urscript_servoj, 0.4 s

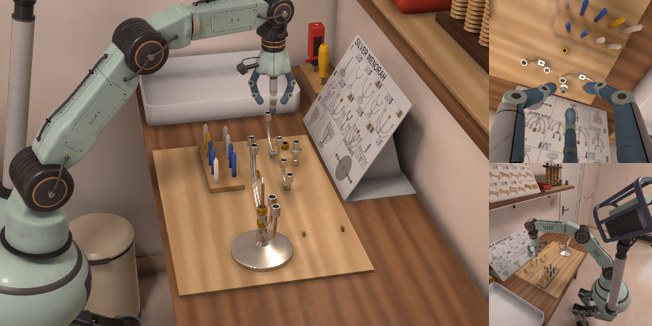R joints -16 27 56 -4 87 -60, 550 146 206, -1 -1 -100, 24 97 -1, 50, tips 0 -33 147, 29 17 147, -29 17 147. Torso joints 143. Base. Camera 26 -1601 1201, 21 81 -54, 97 -25 0
servoj([-0.2788, 0.4648, 0.9729, -0.0638, 1.5186, -1.0496])
rq_move(165)
set_thumb([0.000, -0.033, 0.147])
set_index([0.029, 0.017, 0.147])
set_middle([-0.029, 0.017, 0.147])
set_torso([0.143])
set_base([0.000, 0.000, 0.0000])

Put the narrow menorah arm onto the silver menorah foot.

servoj([-0.3330, 0.5687, 1.0462, -0.0719, 1.3322, -0.7628])
rq_move(164)
set_thumb([0.000, -0.034, 0.147])
